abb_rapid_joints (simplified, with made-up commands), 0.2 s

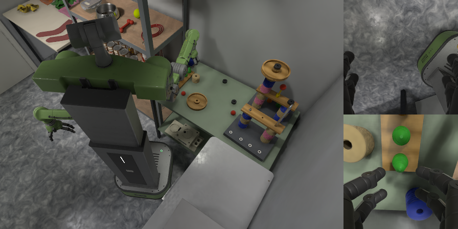R joints 13 30 44 29 133 129 57, 628 -322 826, 0 0 -100, 45 89 0, 42, tips 18 -29 146, 18 29 147, -18 30 147, -18 -30 147. L joints 103 -30 53 81 132 131 151, 12 508 701, 0 0 -100, 51 -86 0, 126, tips 18 74 147, 18 -74 147, -18 -74 147, -18 74 147. Torso joints 615. Base. Camera -546 -357 1942, 53 9 -84, 12 -99 -3
T_ROB_R: MoveAbsJ [12.8,29.9,44.3,28.8,133.3,129.3,57.4], v10, fine, tool0;
T_ROB_R: g_MoveTo 41.8;
T_ROB_R: Set_thumb [18.4,-28.7,146.5];
T_ROB_R: Set_index [18.4,29.1,146.6];
T_ROB_R: Set_middle [-18.4,29.7,146.7];
T_ROB_R: Set_ring [-18.4,-29.7,146.7];
T_ROB_L: MoveAbsJ [102.6,-30.3,53.3,80.7,132.5,130.8,150.6], v10, fine, tool0;
T_ROB_L: g_MoveTo 126.1;
T_ROB_L: Set_thumb [18.4,74.0,146.6];
T_ROB_L: Set_index [18.4,-74.1,146.5];
T_ROB_L: Set_middle [-18.4,-74.1,146.5];
T_ROB_L: Set_ring [-18.4,74.1,146.5];
Set_torso [615.0];
Set_base [0.0,0.0,0.0];

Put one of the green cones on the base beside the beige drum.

T_ROB_R: MoveAbsJ [12.9,30.1,44.2,28.7,133.3,129.3,57.3], v10, fine, tool0;
T_ROB_R: g_MoveTo 24.7;
T_ROB_R: Set_thumb [18.4,-23.2,144.9];
T_ROB_R: Set_index [18.4,21.8,144.1];
T_ROB_R: Set_middle [-18.4,22.3,144.2];
T_ROB_R: Set_ring [-18.4,-22.3,144.2];
T_ROB_L: MoveAbsJ [102.5,-30.2,53.2,80.7,132.5,130.8,150.7], v10, fine, tool0;
